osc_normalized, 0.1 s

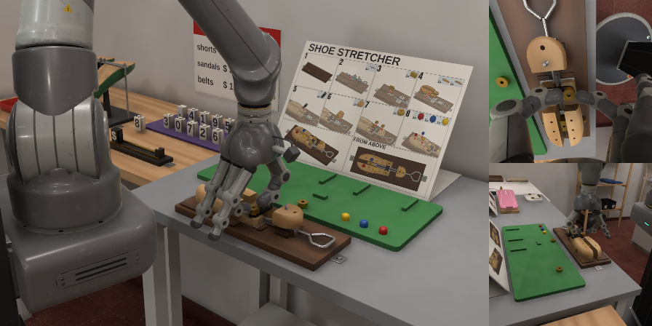R 406 30 50, 0 0 -100, -100 -9 0, 18, tips 0 -23 157, 30 112 167, 0 18 159, -30 106 172. Camera -159 -745 547, 53 75 -39, 82 -57 1

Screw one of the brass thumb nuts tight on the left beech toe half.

[-0.004, 0.000, 0.000, 0.000, -0.001, 0.307, 0.76, 0.000, 0.000, 0.000, 0.000, 0.000, 0.000, 0.000, 0.000, 0.000, 0.000, 0.000, 0.000]
